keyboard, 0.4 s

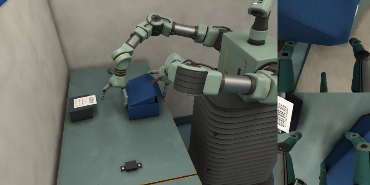R -163 721 926, -21 98 -4, 96 21 16, 128, tips 0 -73 147, 63 35 147, -62 33 147. L 78 678 1001, -21 76 61, -86 -44 26, 142, tips 0 82 147, 71 -45 146, -71 -42 147. Base. Camera 796, -4 60 80, 100 7 0

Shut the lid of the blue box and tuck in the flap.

R> z4 middle 0 3 0 L> a22 r22 s3 index 0 3 0
